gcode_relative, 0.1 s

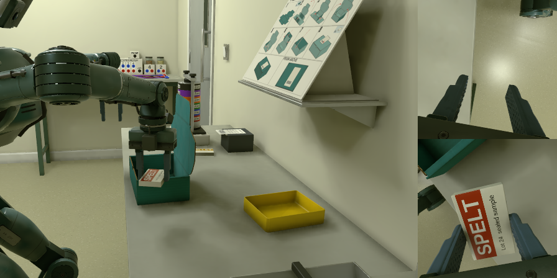R 434 -225 120, 0 -1 -100, 93 -38 1, 55. L 355 306 163, 0 0 -100, -98 18 0, 50. Base. Camera 306 -1155 464, 27 93 -26, 96 -27 2

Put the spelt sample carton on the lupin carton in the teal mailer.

T1 G91 G1 X2.2 Y27.5 Z0.3 A-0.1 B0.0 C3.2 S53.0
